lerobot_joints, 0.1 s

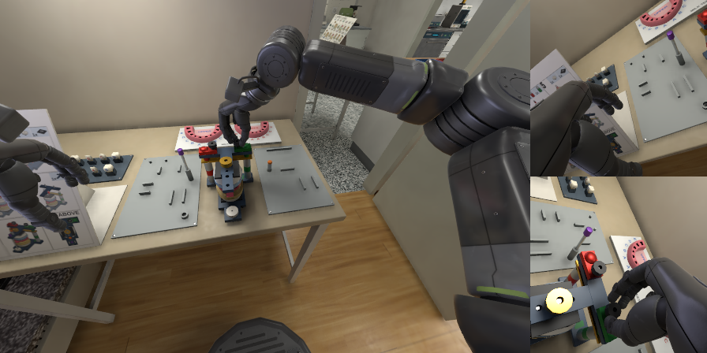R joints 121 30 -94 91 96 -61 20, 563 -32 981, 0 -1 -100, 72 70 0, 16, tips 15 31 124, 24 62 125, 6 62 125, -10 40 66, -22 39 59. L joints 146 67 -100 135 89 -92 76, 394 248 1013, 1 0 -100, -99 -17 -1, 74, tips 15 -2 124, 24 -91 126, 7 -92 125, -10 -40 66, -21 -39 59. Torso joints 170. Base. Camera 170 -17 1250, 67 -16 -72, -20 -98 4
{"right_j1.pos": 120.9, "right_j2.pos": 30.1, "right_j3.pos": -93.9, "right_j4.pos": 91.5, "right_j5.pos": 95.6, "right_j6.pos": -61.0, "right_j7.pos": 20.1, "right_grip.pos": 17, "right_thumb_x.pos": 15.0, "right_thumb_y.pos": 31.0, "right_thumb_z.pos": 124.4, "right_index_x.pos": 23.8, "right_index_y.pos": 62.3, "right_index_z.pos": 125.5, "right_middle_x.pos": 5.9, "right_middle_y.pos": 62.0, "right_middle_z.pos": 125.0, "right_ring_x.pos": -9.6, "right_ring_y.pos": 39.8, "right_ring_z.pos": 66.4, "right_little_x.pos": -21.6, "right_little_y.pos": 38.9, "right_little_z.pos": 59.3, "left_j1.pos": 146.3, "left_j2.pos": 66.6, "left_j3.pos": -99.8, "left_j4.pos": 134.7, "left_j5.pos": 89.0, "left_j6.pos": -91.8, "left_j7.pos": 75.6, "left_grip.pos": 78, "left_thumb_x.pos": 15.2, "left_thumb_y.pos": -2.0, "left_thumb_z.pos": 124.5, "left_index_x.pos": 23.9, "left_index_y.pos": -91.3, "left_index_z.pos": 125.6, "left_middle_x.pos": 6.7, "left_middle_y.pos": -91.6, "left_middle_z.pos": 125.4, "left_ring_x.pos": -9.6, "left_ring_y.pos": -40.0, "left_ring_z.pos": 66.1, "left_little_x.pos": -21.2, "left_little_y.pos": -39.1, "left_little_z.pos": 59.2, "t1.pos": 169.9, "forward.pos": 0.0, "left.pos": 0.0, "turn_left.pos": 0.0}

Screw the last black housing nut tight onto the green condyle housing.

{"right_j1.pos": 121.3, "right_j2.pos": 30.3, "right_j3.pos": -94.5, "right_j4.pos": 92.4, "right_j5.pos": 94.0, "right_j6.pos": -60.7, "right_j7.pos": 23.8, "right_grip.pos": 1, "right_thumb_x.pos": 15.0, "right_thumb_y.pos": 34.0, "right_thumb_z.pos": 123.4, "right_index_x.pos": 23.8, "right_index_y.pos": 60.3, "right_index_z.pos": 124.5, "right_middle_x.pos": 5.9, "right_middle_y.pos": 62.0, "right_middle_z.pos": 124.0, "right_ring_x.pos": -9.6, "right_ring_y.pos": 39.8, "right_ring_z.pos": 65.4, "right_little_x.pos": -21.4, "right_little_y.pos": 38.9, "right_little_z.pos": 59.4, "left_j1.pos": 146.4, "left_j2.pos": 66.6, "left_j3.pos": -99.7, "left_j4.pos": 134.8, "left_j5.pos": 89.1, "left_j6.pos": -91.9, "left_j7.pos": 75.7, "left_grip.pos": 78, "left_thumb_x.pos": 15.2, "left_thumb_y.pos": -1.6, "left_thumb_z.pos": 124.5, "left_index_x.pos": 23.9, "left_index_y.pos": -91.4, "left_index_z.pos": 125.5, "left_middle_x.pos": 6.7, "left_middle_y.pos": -91.8, "left_middle_z.pos": 125.4, "left_ring_x.pos": -9.7, "left_ring_y.pos": -40.0, "left_ring_z.pos": 66.2, "left_little_x.pos": -21.0, "left_little_y.pos": -39.1, "left_little_z.pos": 59.2, "t1.pos": 169.8, "forward.pos": 0.1, "left.pos": -0.1, "turn_left.pos": 0.0}
